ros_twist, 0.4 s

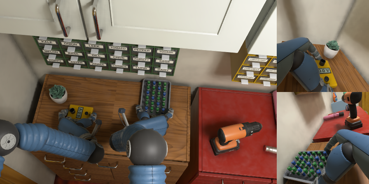R 814 -279 37, 76 0 -65, 0 -100 0, 93, tips 27 -7 199, 27 153 200, 11 71 101, -18 68 91. L 760 92 26, 75 -3 -66, -4 -100 0, 77, tips 26 -4 198, 26 -145 200, 11 -70 103, -18 -67 92. Camera 232 -240 1354, 45 4 -89, 10 -100 1

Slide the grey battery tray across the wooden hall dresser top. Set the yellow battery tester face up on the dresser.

right_twist: {linear: {x: 0.000, y: 0.000, z: 0.000}, angular: {x: 0.00, y: 0.00, z: 0.00}}
right_gripper: {position: 0.078}
right_thumb: {thumb_x: 0.000, thumb_y: 0.000, thumb_z: 0.000}
right_index: {index_x: 0.000, index_y: 0.000, index_z: 0.000}
right_middle: {middle_x: 0.000, middle_y: 0.000, middle_z: 0.000}
right_ring: {ring_x: 0.000, ring_y: 0.000, ring_z: 0.000}
left_twist: {linear: {x: -0.047, y: 0.023, z: 0.097}, angular: {x: 0.00, y: 0.00, z: -0.07}}
left_gripper: {position: 0.063}
left_thumb: {thumb_x: 0.000, thumb_y: 0.000, thumb_z: 0.000}
left_index: {index_x: 0.000, index_y: 0.000, index_z: 0.000}
left_middle: {middle_x: 0.000, middle_y: -0.002, middle_z: -0.003}
left_ring: {ring_x: -0.001, ring_y: -0.003, ring_z: -0.001}
